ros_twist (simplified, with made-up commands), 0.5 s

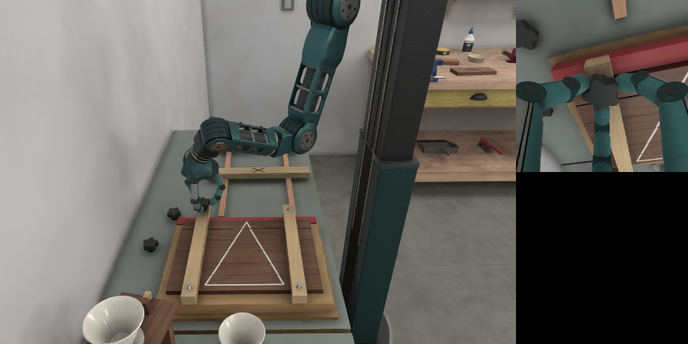R 427 145 108, 1 0 -100, -72 70 0, 32, tips 0 -24 152, 21 12 152, -21 12 152. Base. Camera 293 1033 739, -2 -86 -52, -100 3 -1

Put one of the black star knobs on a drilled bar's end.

twist: {linear: {x: 0.001, y: 0.000, z: -0.001}, angular: {x: 0.00, y: 0.00, z: -0.03}}
gripper: {position: 0.036}
thumb: {thumb_x: 0.000, thumb_y: -0.037, thumb_z: 0.014}
index: {index_x: 0.034, index_y: 0.027, index_z: 0.017}
middle: {middle_x: -0.039, middle_y: 0.030, middle_z: 0.021}
cmd_vel: {linear: {x: 0.000, y: 0.000}, angular: {z: 0.000}}
